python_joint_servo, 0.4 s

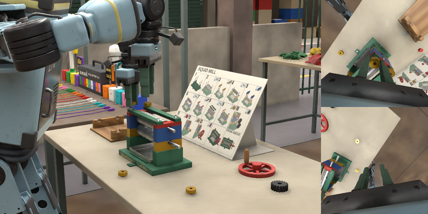R joints 103 68 -78 113 -84 103 61, 397 -357 315, -1 0 -100, -26 -97 0, 30. L joints 102 26 -98 121 86 -83 64, 334 67 193, 0 0 -100, 51 86 0, 28. Torso joints 502. Base. Camera 421 -1522 544, 1 97 -23, 100 -1 -2
right.servo_j([1.793, 1.191, -1.354, 1.979, -1.464, 1.792, 1.064])
right.gripper.move(0.030)
left.servo_j([1.772, 0.460, -1.716, 2.107, 1.503, -1.444, 1.120])
left.gripper.move(0.028)
torso.move(0.502)
base.move(0.000, 0.000, 0.000)

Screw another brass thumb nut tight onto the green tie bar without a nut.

left.servo_j([1.759, 0.461, -1.726, 2.107, 1.484, -1.437, 1.122])
left.gripper.move(0.000)
